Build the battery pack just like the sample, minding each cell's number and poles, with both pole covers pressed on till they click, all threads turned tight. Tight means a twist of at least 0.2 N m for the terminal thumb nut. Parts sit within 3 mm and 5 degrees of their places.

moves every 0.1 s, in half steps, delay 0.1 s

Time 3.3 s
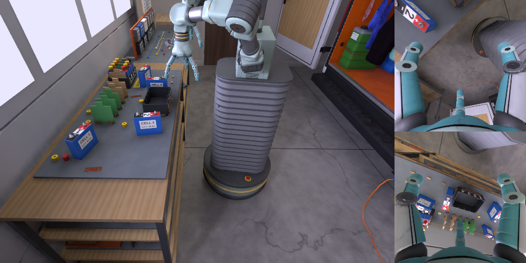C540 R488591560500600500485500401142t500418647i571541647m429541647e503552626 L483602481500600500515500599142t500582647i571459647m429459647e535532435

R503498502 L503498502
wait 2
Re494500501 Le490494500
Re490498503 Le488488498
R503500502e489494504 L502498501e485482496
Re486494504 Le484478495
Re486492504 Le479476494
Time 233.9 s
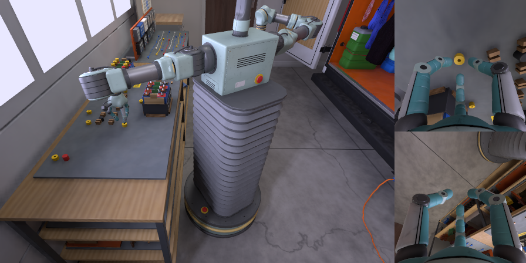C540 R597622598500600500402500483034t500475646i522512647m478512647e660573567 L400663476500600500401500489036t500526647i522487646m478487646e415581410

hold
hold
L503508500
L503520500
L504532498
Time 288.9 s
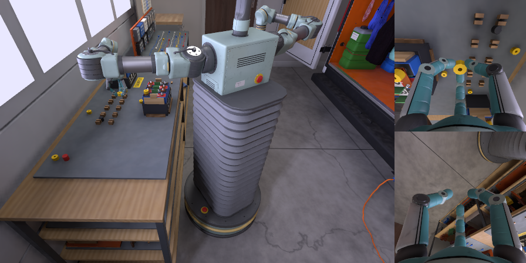C540 R597622598500600500402500483034t500475646i522512647m478512647e660574567 L400639506499600500418499443021t500518647i516491646m484491647e405573436

L642452569501460498500
L637458565500460497500
L621474557500466497500
L593492543500472497500
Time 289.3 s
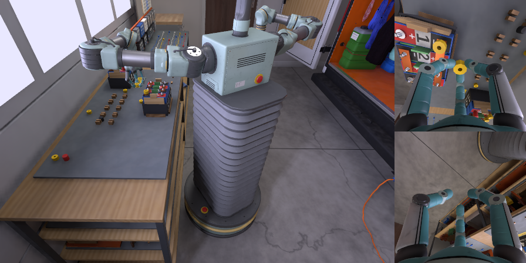C540 R597622598500600500402500482034t500475646i522512647m478512647e660574567 L422632517499600500431499427021t500518647i516491646m484491647e403568449

L562506528501482498500
L533512513
L515512504
L504508498
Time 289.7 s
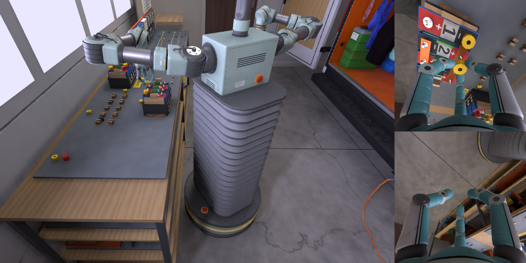C540 R597622598500600500402500482034t500475646i522512647m478512647e660574567 L429634520500600500437500422021t500518647i516491646m484491647e403568455

L501504498i489504495m511508494
hold
hold
hold
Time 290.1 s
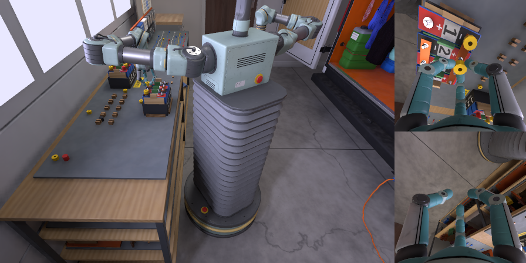C540 R597622598500600500402500483034t500475646i522512647m478512647e660574567 L430634520500600500437500422021t500518647i516490646m484492647e403569456

hold
L500498497
hold
L498500496
hold
Li490506496m512506494
hold
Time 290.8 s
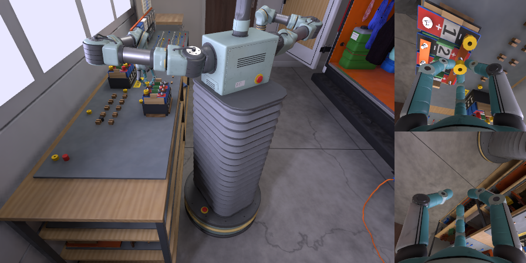C540 R597622598500600500402500483034t500475646i522512647m478512647e660574567 L429635520500600500437500422021t500518647i516490646m484492647e403569455

L500498497
hold
hold
L500504497
L500510497499500502500
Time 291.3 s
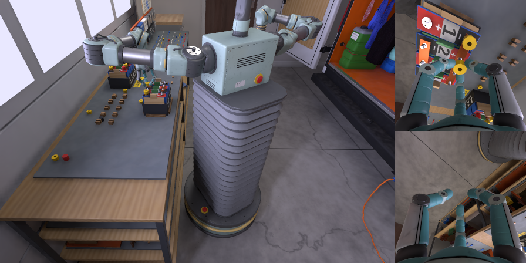C540 R597622598500600500402500482034t500475646i522512647m478512647e660574567 L429635520500600500437500422021t500518647i516490647m484491647e403569455

L500514497
L500514497
L500514497
L501512498
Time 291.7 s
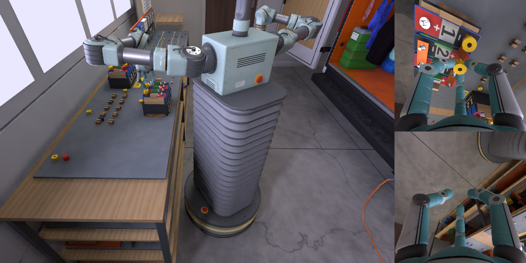C540 R597622598500600500402500483034t500475646i522512647m478512647e660574567 L429637520499600500437499422021t500518647i516490647m484491647e402570456

L501512498
L501508498
L500506497
hold
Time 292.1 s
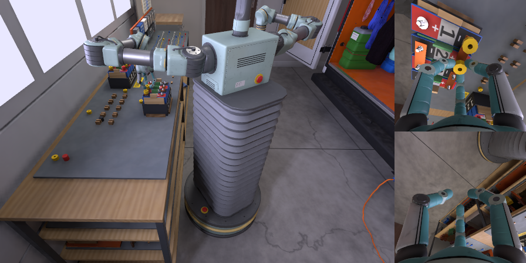C540 R597622598500600500402500482034t500475646i522512647m478512647e660574567 L429639520499600499437499422021t500518647i516490647m484491647e402571456

hold
L501498498500534500500
L501498498500570500500e500486503
L501498498500610500500
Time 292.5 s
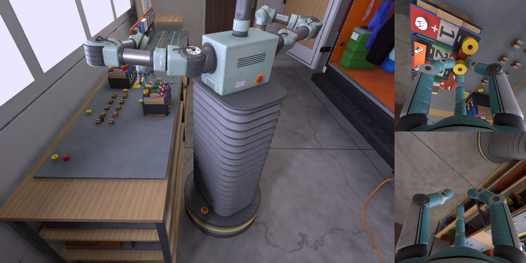C540 R597622598500600500402500483034t500475646i522512647m478512647e660574567 L429639520499600500432499427021t500518647i516490647m484491647e402571456

L501498498500636500500
L501500498500650500500
L501500498500658500500e502482504
L501498498500660500500
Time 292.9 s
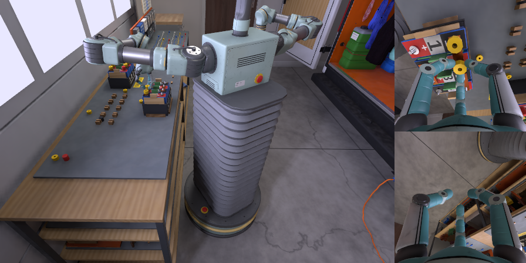C540 R597622598500600500402500483034t500475646i522512647m478512647e660574567 L429639520500600500400500500021t500518647i516490647m484492647e403568456

L500498497500660500500
L500498497500660500500e503480505
L501498496500662500500
L501498496500662500500
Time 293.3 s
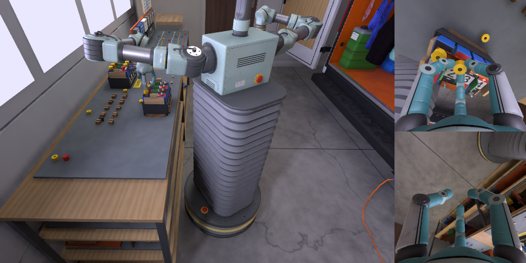C540 R597622598500600500402500483034t500475646i522512647m478512647e660574567 L429639520500600500428500569021t500518647i516490647m484491647e403565456

L501500496500662500500
L501500496500660500500e504480508
L501498496500660500500
L500498497500660500500
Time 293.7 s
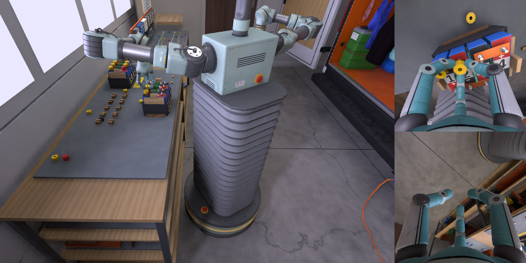C540 R597622598500600500402500483034t500475646i522512647m478512647e660574567 L429639520500600500507500600021t500518647i516490646m484492647e404562457

L500500497500660500500e501496506
L500500497500660500500
L500500497500662500500e499506504
L500498497500662500500
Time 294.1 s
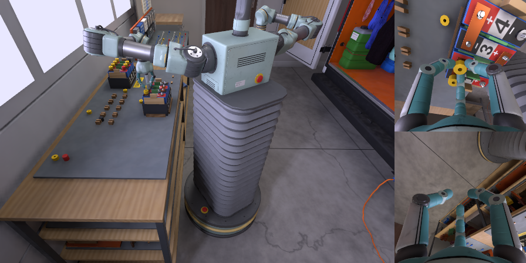C540 R597622598500600500402500483034t500475646i522512647m478512647e660574567 L429639520500600500580500559021t500518647i516490646m484492647e404561457

L500498497500662500500
L498498496500660500500e499506502
L500500497500660500500i490507495m513505494
L500500497500660500500
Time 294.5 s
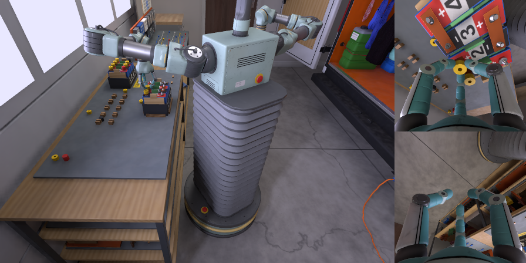C540 R597622598500600500402500483034t500475646i522512647m478512647e660574567 L429639520500600500597500476021t500518647i516490647m484492647e404561457

L500500497500660500500
L498498499500648500500
L498498499500628500500
L498498499500586500500
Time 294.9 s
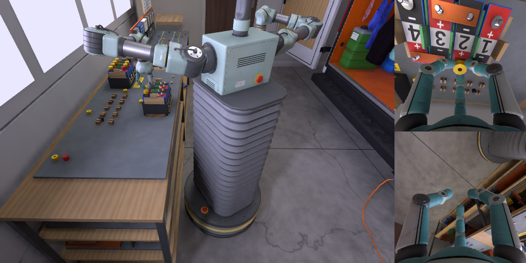C540 R597622598500600500402500482034t500475646i522512647m478512647e660574567 L429639520500600500547500412021t500518647i516491647m484491647e404560458

L498498499500548500500
hold
hold
hold
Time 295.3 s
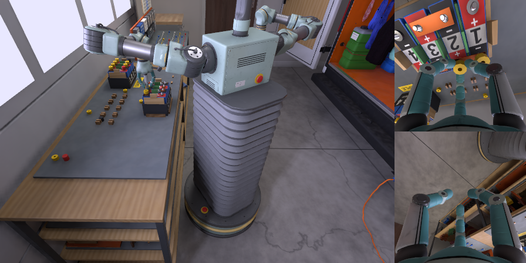C540 R597622598500600500402500483034t500475646i522512647m478512647e660574567 L429640520500600499520499402021t500518647i516491647m484491647e404559458

hold
Lt500495498i494503497m506503497
Lt500499500i499500500m500500501
Lt500502500i501499500m499499500
Lt500503500i502499500m498498500
Lm498499499
hold
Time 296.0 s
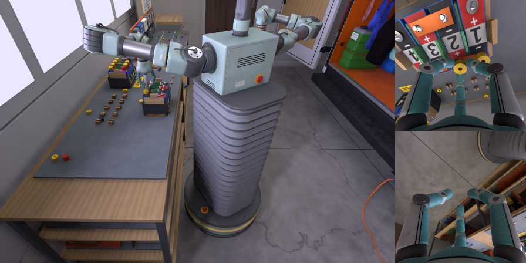C540 R597622598500600500402500483034t500475646i522512647m478512647e660574567 L429639520500600499520499402027t500522647i519490647m482490647e404559458

hold
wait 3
L502492497500498500500
L502482497502494501500
L502476497502474501500
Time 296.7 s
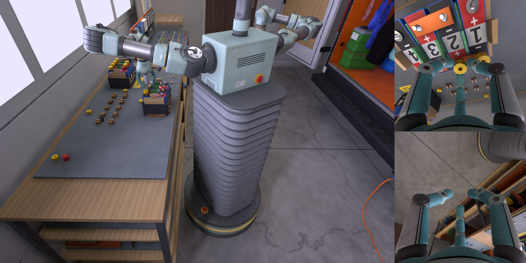C540 R597622598500600500402500482034t500475646i522512647m478512647e660574567 L429639520500600499520499402027t500522647i519490647m481490646e404559458

L500480497502442501500
L500488497500408500500
L500496497500376500500e497510500
L500498497501356498500
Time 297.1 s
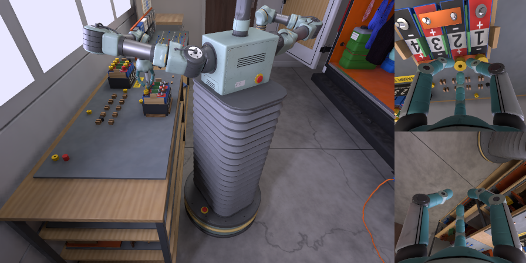C540 R597622598500600500402500482034t500475646i522512647m478512647e660574567 L429637520500600500550500413027t500522647i519490647m481490646e404560457

L500498497501346498500
L500498497501342498500
L501498498500342500500e498512503
L501498498500340500500
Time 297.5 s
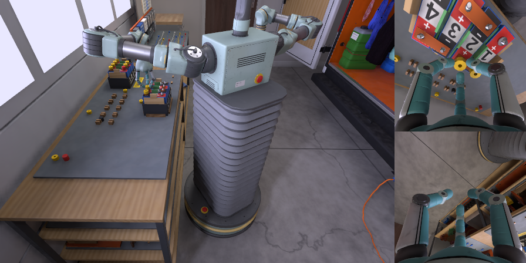C540 R597622598500600500402500483034t500475646i522512647m478512647e660574567 L429637520500600500598500478027t500522647i519490647m481490646e404563456

L501498498500340500500
L501498498500340500500
L500498497500340500500
L500498497500340500500
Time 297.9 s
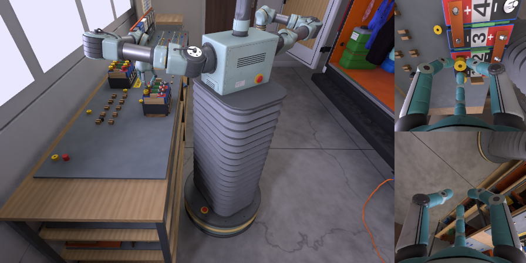C540 R597622598500600500402500483034t500475646i522512647m478512647e660574567 L429637520500600500573500568027t500522647i519490647m481490646e403565456

L500498497500340500500e497516500
L501498498500342500500
L501498498500342500500
L501498498500342500500
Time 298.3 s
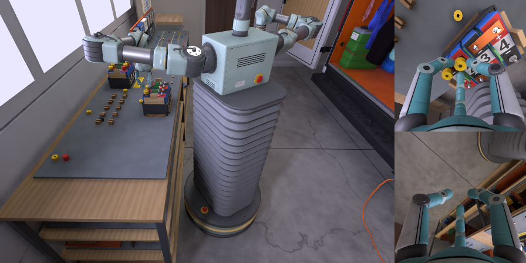C540 R597622598500600500402500482034t500475646i522512647m478512647e660574567 L429637520500600500506500600027t500522647i519490647m481490646e403568455

L500498497500340500500e499514502
L500498497500340500500
L500498497500340500500
L501498498500340500500
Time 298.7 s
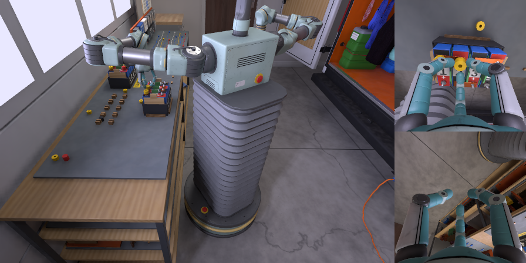C540 R597622598500600500402500482034t500475646i522512647m478512647e660574567 L429637520500600500421500561027t500522647i519490647m481490646e402570455

L501498498500340500500
L501498498500340500500
L500498497500340500500e499514502
L500498497500340500500
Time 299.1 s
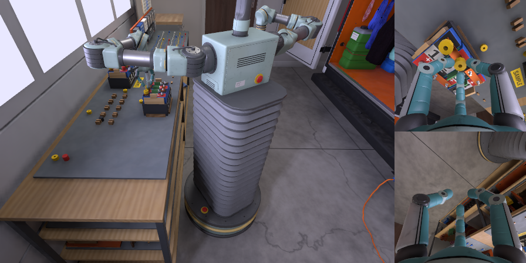C540 R597622598500600500402500483034t500475646i522512647m478512647e660574567 L429637520500600500400500490027t500522647i519490647m481490646e402574455

L500498497500342500500
L501502498500348500500
L501510498500362500500
L501512498500394500500
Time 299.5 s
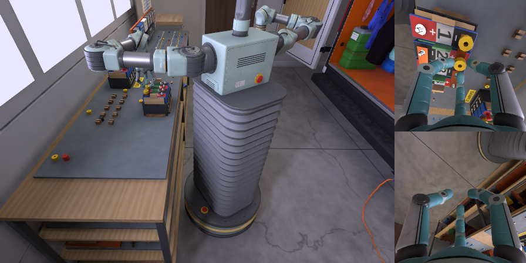C540 R597622598500600500402500483034t500475646i522512647m478512647e660574567 L429637520500600500449500414027t500522647i519490647m481490646e402576455

L500510497500434500500
hold
hold
hold
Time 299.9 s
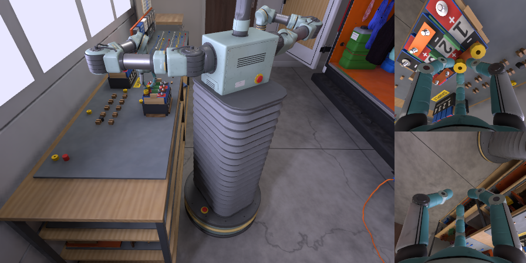C540 R597622598500600500402500482034t500475646i522512647m478512647e660574567 L429639520500600500475500403027t500522647i519489647m481490646e402578455

L501498498
Lt500495500i496502500m503501501
Lt500494500i495502500m504502501
Lt500494500i495503500m504502500
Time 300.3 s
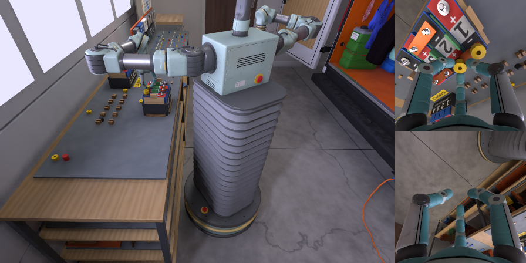C540 R597622598500600500402500483034t500475646i522512647m478512647e660574567 L429639520500600500476500403024t500519647i518490647m482490647e402578455

Lt500498499i497501499m503501499
Lt500495497i493504496m507504496
Lt500493496i491505495m509505495
L500498497500506500500
L500498497500534500500e500488500
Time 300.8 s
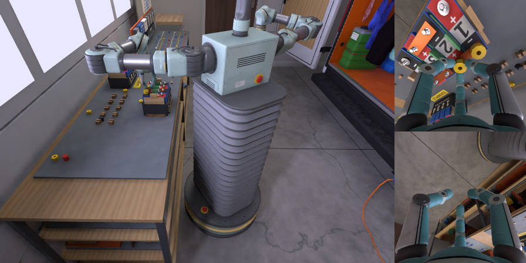C540 R597622598500600500402500483034t500475646i522512647m478512647e660574567 L429639520500600500476500403022t500518647i516490647m484491647e402578455

L500498497500568500500
L501498498500606500500i492506496
L501498498500632500500
L500496497500648500500
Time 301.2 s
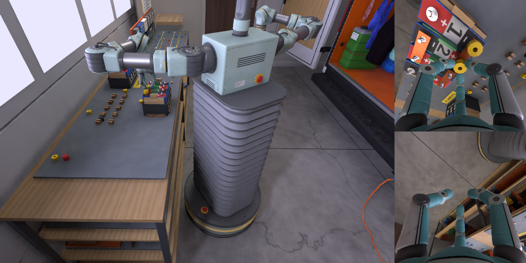C540 R597622598500600500402500482034t500475646i522512647m478512647e660574567 L429639520500600500442500418021t500518647i516490647m483491647e402576455

L500498497500656500500
L500498497500658500500e500480500
L500498497500660500500t500492497i491507495m510505495
L500496497500660500500t500491496i490508494m511505494
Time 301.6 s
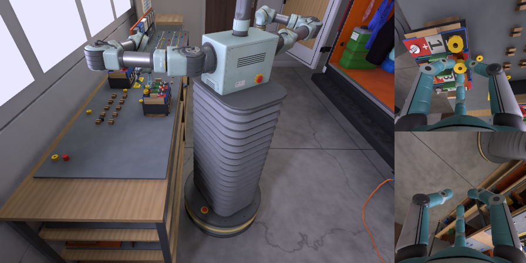C540 R597622598500600500402500483034t500475646i522512647m478512647e660574567 L429639520500600500400500499021t500518647i516490647m483491647e402573455

L500498497500660500500m512506494
L500498497500658500500
L500496497500658500500e502476504
L500496497500658500500
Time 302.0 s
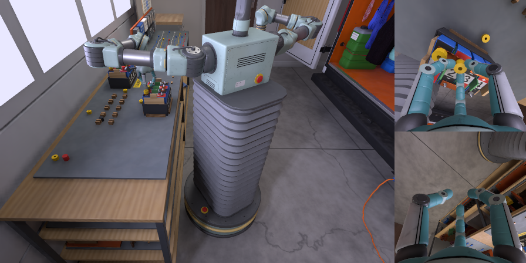C540 R597622598500600500402500483034t500475646i522512647m478512647e660574567 L429639520500600500426500568021t500518647i516490646m483491646e402571456

L501496498500660500500
L501498498500660500500
L500496497500660500500
L500496497500658500500
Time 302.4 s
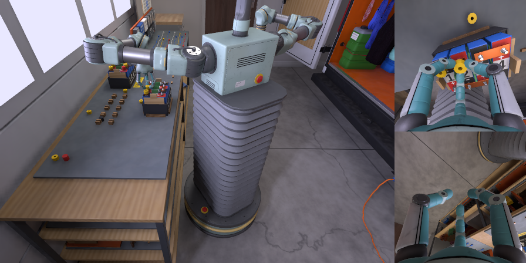C540 R597622598500600500402500482034t500475646i522512647m478512647e660574567 L429639520500600500504500600021t500518647i516490646m483491646e403568456

L500496497500658500500i491509495m512505495e504480508
L500496497500658500500
L500496497500660500500
L500498497500660500500
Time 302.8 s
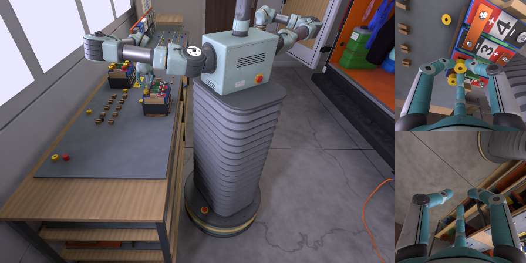C540 R597622598500600500402500482034t500475646i522512647m478512647e660574567 L429639520500600500578500563021t500518647i516491646m484491647e403565456

L500498497500660500500
L501498498500658500500e504478508
L501498498500658500500
L501496498500658500500e502490507
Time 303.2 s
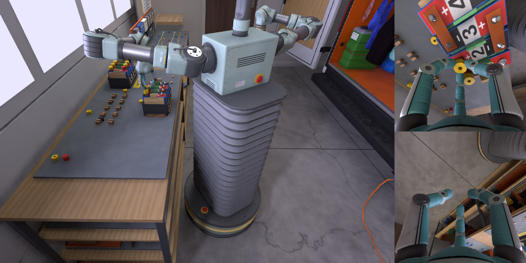C540 R597622598500600500402500482034t500475646i522512647m478512647e660574567 L429639520500600500596500471021t500518647i517491647m484491647e404562457

L500496497500656500500
L500498497500646500500
L500498497500626500500
L501496498500586500500
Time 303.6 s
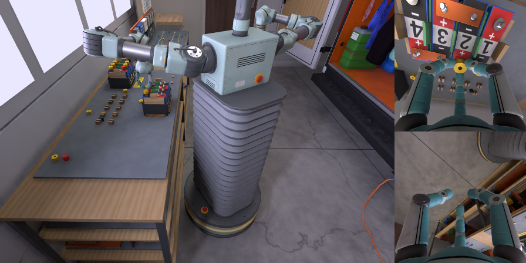C540 R597622598500600500402500483034t500475646i522512647m478512647e660574567 L429639520500600500546500411021t500518647i517491647m484490647e404561457

Li489508494m510507495
hold
L500496497500506500500
hold
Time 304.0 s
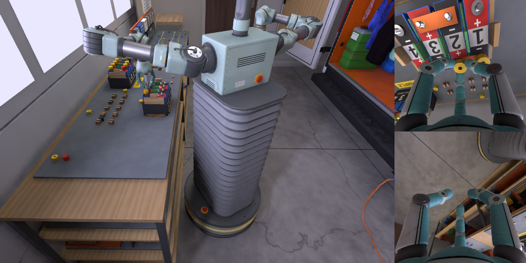C540 R597622598500600500402500483034t500475646i522512647m478512647e660574567 L429639520500600500527500404021t500518647i517491647m484491647e404561457

Lt500494497i493506496m507504496
hold
Lt500497498i496503498m504502498
Lt500499500i499500500m501500500
Lt500501500i501499500m499499500
Lt500502500i502499500m498499500
hold
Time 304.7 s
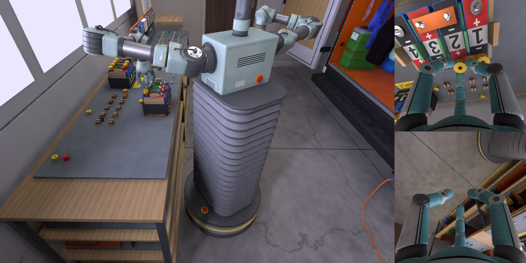C540 R597622598500600500402500483034t500475646i522512647m478512647e660574567 L429639520500600500526500404026t500521647i519489647m482490647e404561457

L501498498
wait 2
L501494498500498500500
L500486497500494500500
L500484497500474500500
L500486497500444500500
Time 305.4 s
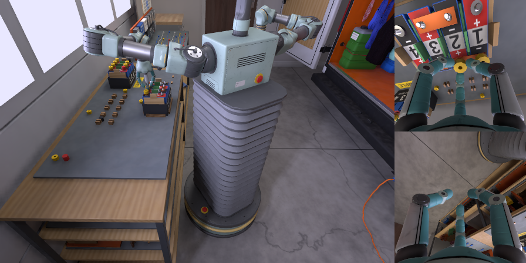C540 R597622598500600500402500483034t500475646i522512647m478512647e660574567 L429638520500600500528500404027t500521647i519490647m482490647e404560457

L502492497500408500500
L501496498500378500500
L501498498500358500500
L500498497500348500500
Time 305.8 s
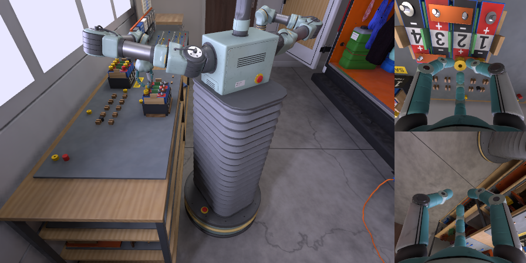C540 R597622598500600500402500483034t500475646i522512647m478512647e660574567 L429637520500600500577500436027t500521647i519490647m482490647e404562456

L500498497500344500500e497514500
L500498497500342500500
L500498497500342500500
L500498497500342500500
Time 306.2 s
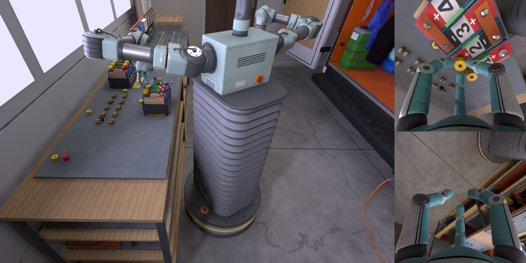C540 R597622598500600500402500482034t500475646i522512647m478512647e660574567 L429637520500600500600500505027t500521647i519490647m482490647e403565456

L501498498502342501500
L501498498502342501500
L501498498502342501500e499512504
L500498497500342500500
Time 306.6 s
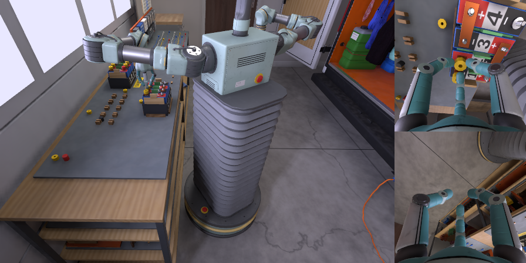C540 R597622598500600500402500482034t500475646i522512647m478512647e660574567 L429637520500600500562500579027t500521647i519490647m482490647e403568456

L501498498500342500500
L501498498500342500500
L501498498500342500500
L500498497500342500500
